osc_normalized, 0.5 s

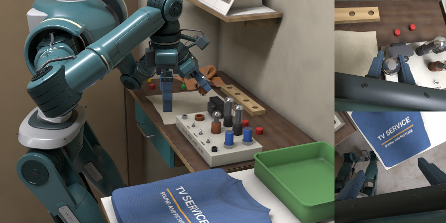R 330 -330 1119, 0 1 -100, 16 -99 -1, 110. L 407 203 941, 63 8 -77, 11 -99 -1, 28. Base. Camera 457 -1409 1567, -10 91 -41, 99 11 -1

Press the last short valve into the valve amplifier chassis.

[0.000, 0.000, 0.000, 0.000, 0.000, 0.000, -1.00, -0.057, -0.345, -0.182, 0.000, 0.000, 0.000, 0.99, 0.000, 0.000, 0.000]
